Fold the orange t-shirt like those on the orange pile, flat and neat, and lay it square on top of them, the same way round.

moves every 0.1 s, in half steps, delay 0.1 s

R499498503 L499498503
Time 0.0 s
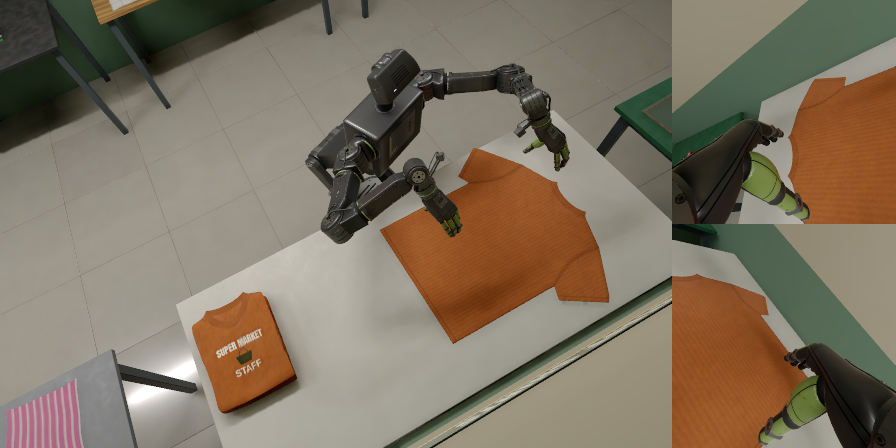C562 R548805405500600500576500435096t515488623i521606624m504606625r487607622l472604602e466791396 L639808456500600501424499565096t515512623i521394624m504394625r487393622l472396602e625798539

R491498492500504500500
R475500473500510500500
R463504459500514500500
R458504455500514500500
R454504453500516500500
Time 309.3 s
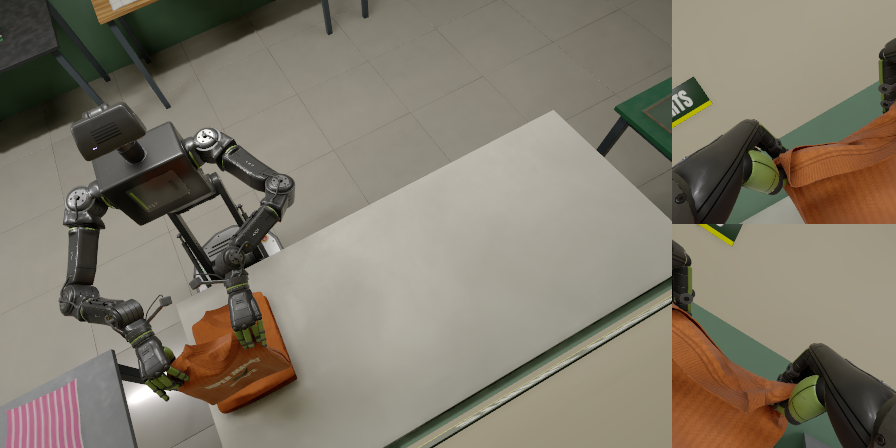C562 R365773283541581458540443428004t516528624i521547624m502547625r488547621l472588610e269783342 L408773304508581442466557575003t516468625i522450626m505450626r487453622l472412610e422771420

R503500494 L501502495
R504502484500498500500 L504504486500498500500
R506506478500496500500 L504508484500496500500
R508506477 L503510482500496500500
R507506480500496500500 L504510484499496498500
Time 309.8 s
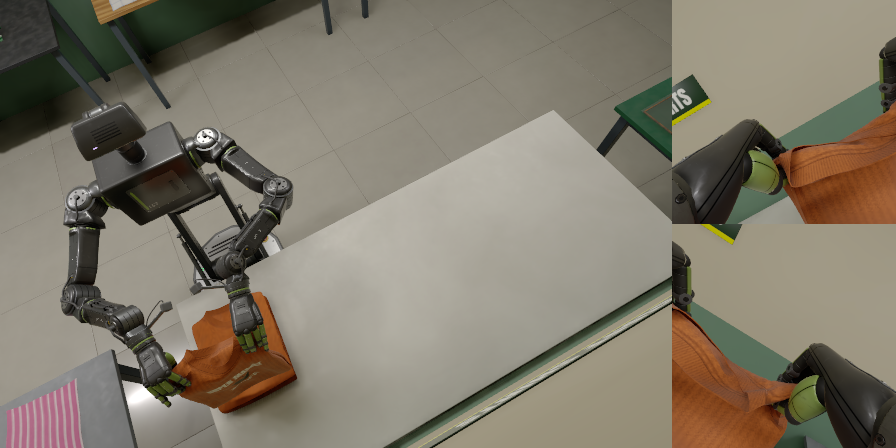C562 R367774279542581459541443429004t516528624i521547624m502547625r488547621l472588610e271782342 L409775301509581442465557574003t516468625i522450626m505450626r487453622l472412610e421772418

R505508481 L505510485499496498500
R506510483500496500500 L503512489498496501500
R505514485499496498500 L500516493498496501500
R503516489499496498500 L501518497500496500500
R500518493500496500500 L500520500
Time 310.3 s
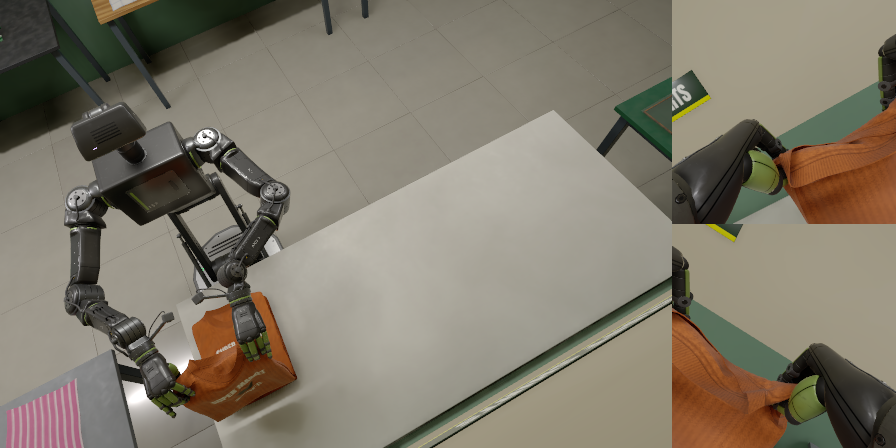C562 R369778273544581460543442431004t516528624i521547624m502547625r488547621l472588610e273783343 L411780297512581442462558572003t516468625i522450626m505450626r487453622l472412610e418774415

R499520498 L498524504500498500500
R499524503500498500500 L497528506
R499530505 L498528508
R497532506 L498528508
R497530506 L494524510e503510505
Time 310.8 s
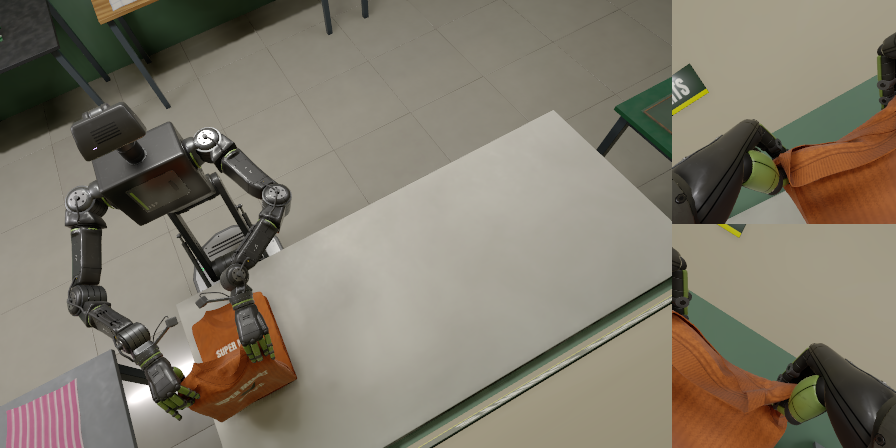C562 R369786273545581461544442431004t516528624i521547624m502547625r488547621l472588610e272787344 L410788298512581442461558572003t516468625i522450626m505450626r487453622l472412610e418779416

R495526507 L494518513497500499500
R491522517497500499500 L491514521
R489516525496500498500 L488514528496500498500
R484512532 L484510532496502498500
R482512536496502498500 L482512536497502499500
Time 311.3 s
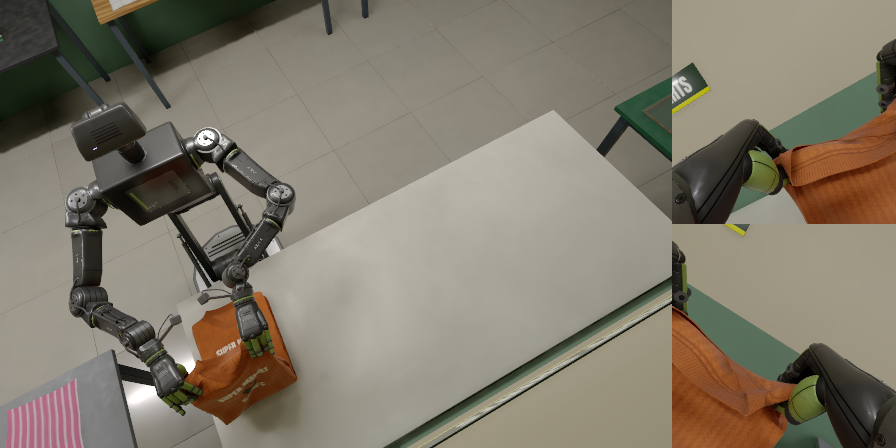C562 R367792276546579460544441432004t516528624i521547624m502547625r488547621l472588610e269792344 L408792302513579440462560571003t516468625i522450626m505450626r487453622l472412610e420782419

R481512539e471522505 L482512536497502499500
R479514540497500499500 L484514537496500498500
R481514539496500498500 L485514534496502498500
R483516535496502498500 L486516531496502498500
R484516532496502498500 L485516530496502498500e508512518
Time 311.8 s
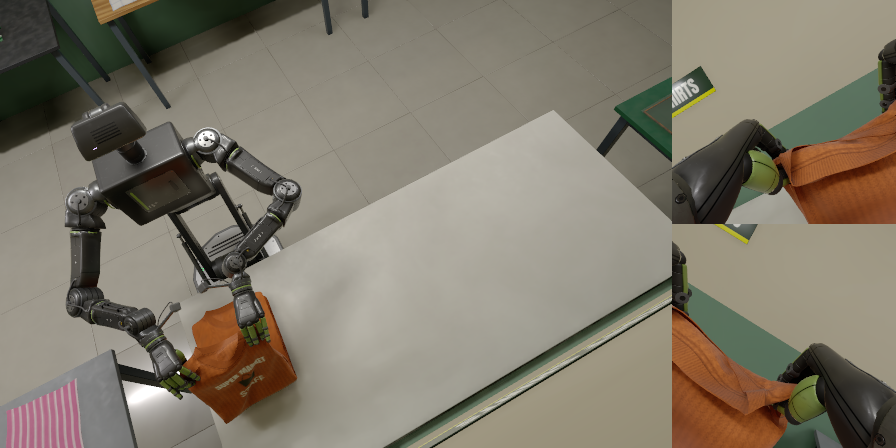C562 R362796287547577456541437434004t516528624i521547624m502547625r488547621l472588610e260801347 L403797311514577437465563569003t516468625i522450626m505450626r487453622l472412610e424789426

R484516532496500498500 L485516530496500498500
R484516532496500498500 L485516530496500498500
R484518532495502499500 L485518530496502498500
R484518532495502499500 L487516529495502499500
R486518531496502498500 L488518528495502499500
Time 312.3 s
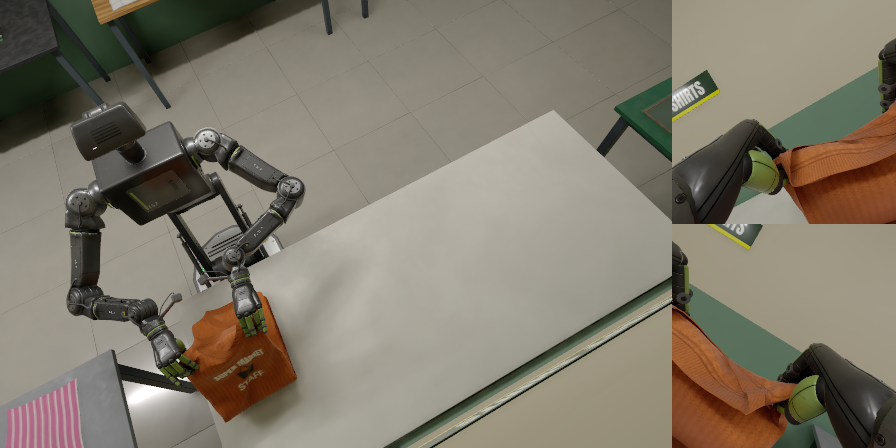C562 R358802295548574452539434436004t516528624i521547625m502547625r488547621l472588610e254808351 L400802319515574434467567567003t516468625i522450626m505450626r487453622l472412610e426794432

R487518529496500498500 L488518528496502498500
R487518529496500498500 L487518526496502498500
R487520529496502498500 L487520526496500498500
R486520527496502498500 L487520526496500498500e503514517
R486520527496500498500 L489518525496502498500e503512517
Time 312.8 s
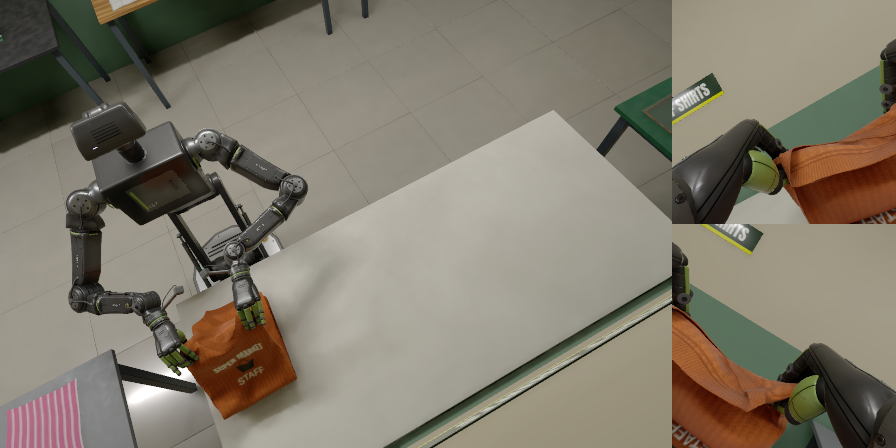C562 R354808302549571449537431438004t516528624i521547625m502547625r488547621l472588610e250815356 L397808325516571431469570564003t516468625i522450626m505450626r487453622l472412610e427799437

R487518526495500499500 L490518522496502498500e502514515
R489520525495502499500e486516515 L490520522496502498500e499516514
R488518523496502498500 L489520520e499516514
R490518522496500498500 L490518519497500499500e498514513
R490518522496500498500 L490518519495500499500e498516513
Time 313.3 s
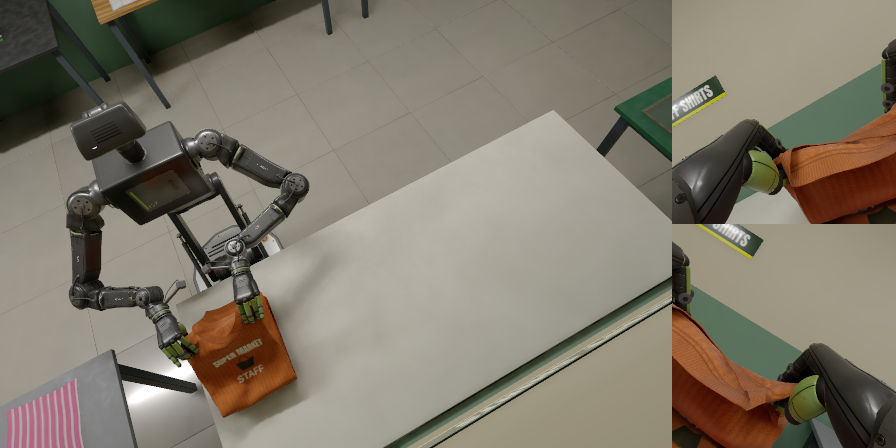C562 R352813308550568446535427441004t516528624i521547625m502547625r488547621l472588610e245820360 L394814330516568429471572563003t516468625i522450626m505450626r487453622l472412610e427803441

R490518519 L491516517
R490518519497502499500 L491518517496502498500
R491516517496502498500 L493516516496502498500
R493516516496500498500 L495516515
R493516516496500498500 L494516513497500499500
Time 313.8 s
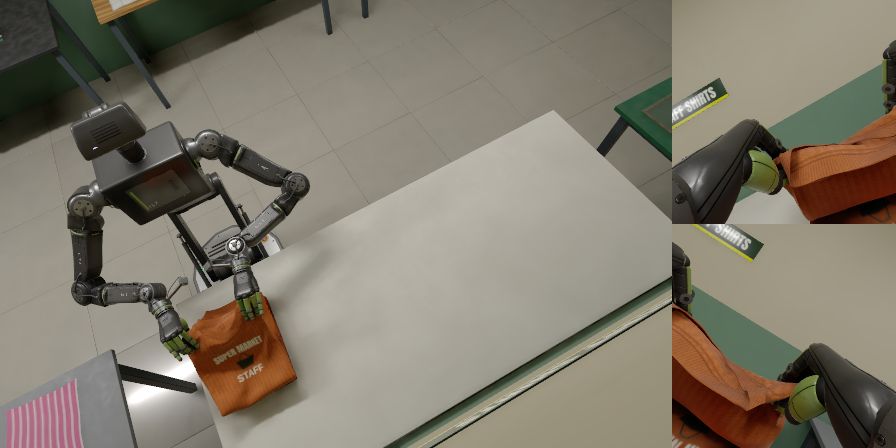C562 R350818312550566444533425442004t516529624i521547625m502547626r488547621l472588610e243823364 L392818334517565426473575560003t516468625i522450626m505450626r487453622l472412610e426806444

R492516514 L495514512496500498500
R494514513497500499500 L494514510
R494512510497500499500 L494512510497500499500
R497506506
hold
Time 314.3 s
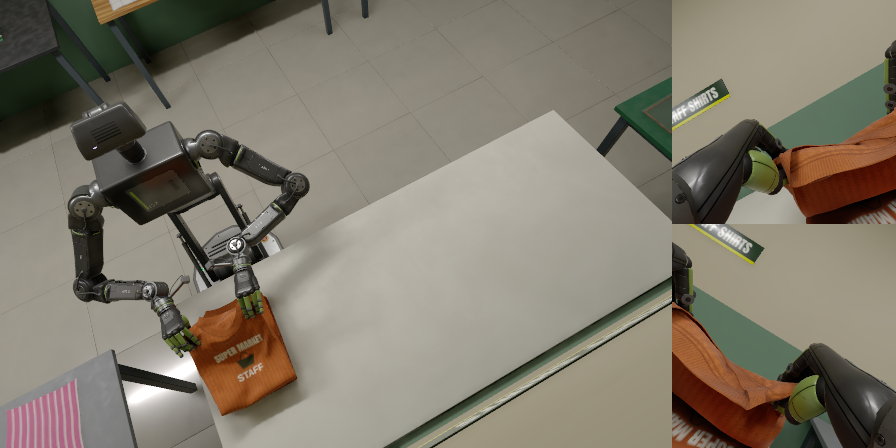C562 R348822315551564442532424444004t516529624i521547625m502547626r488547621l472588610e241827369 L391823336517564425474577559003t516468625i522450626m505450626r487453622l472412610e425809447

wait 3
L499498503
hold
R500494500 L500494500
R502486496 L502486496
R504480491503500501500 L503478494503500501500
R503476489 L504476491
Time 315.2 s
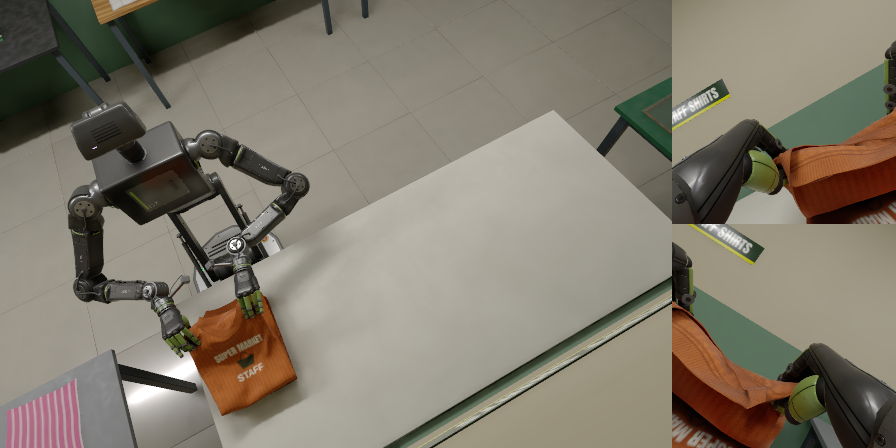C562 R349821314551564442532424444004t516529624i521547625m502547626r488547621l472588610e241827368 L391821336517564425474577559003t516468625i522450626m505450626r487453622l472412610e425809447

R505474488503500501500 L504474491504500502500
R505476488504500502500 L506474490e505478485
R506474487 L505472488503500501500
R507472484503500501500 L506472487504500500500
R507470484504498502500 L506472487504500502500
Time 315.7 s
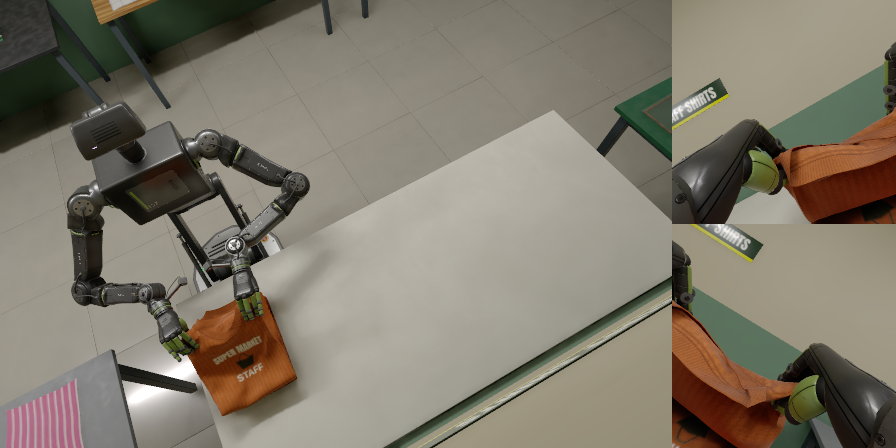C562 R350815310550566444534426442004t516529624i521547625m502547626r488547621l472588610e244823364 L393815332517566427472574561003t516468625i522450626m505450626r487453622l472412610e427805443

R508468482504498502500 L508470486504498502500
R508470482504500502500 L509470483504498502500
R510470481504500502500e515472475 L508468482504500502500
R510470481504500502500e514470473 L508468482505500501500
R509468479504500502500 L510466481505500501500
